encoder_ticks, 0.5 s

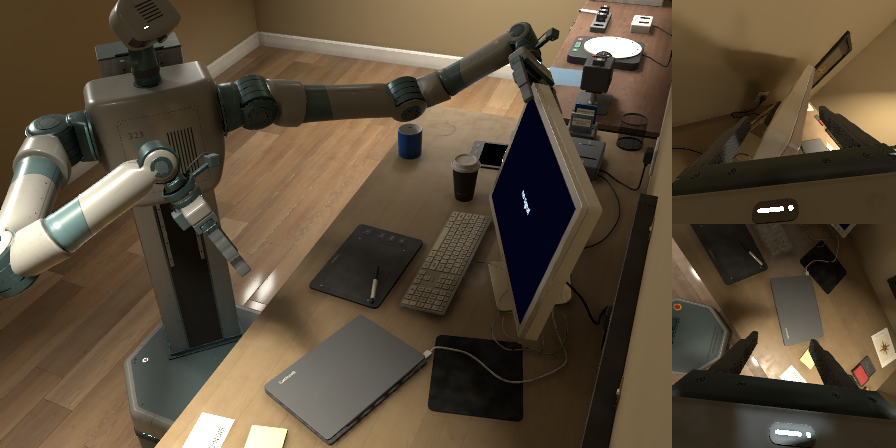R joints 86 18 -65 116 -97 90 0, 521 78 307, 18 41 -90, 97 6 22, 95. L joints -16 73 79 53 -76 97 -13, 379 879 398, 91 -29 -31, 1 -72 70, 128. Torso joints 648. Camera 1663 -55 1199, -77 24 -59, 33 94 -6
3023,2247,1307,3367,941,3074,2044,95,1869,2884,2948,2646,1181,3147,1901,128,648

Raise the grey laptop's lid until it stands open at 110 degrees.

3000,2063,1036,3428,555,3130,2190,50,1874,2924,3070,2829,1057,3152,2031,128,648
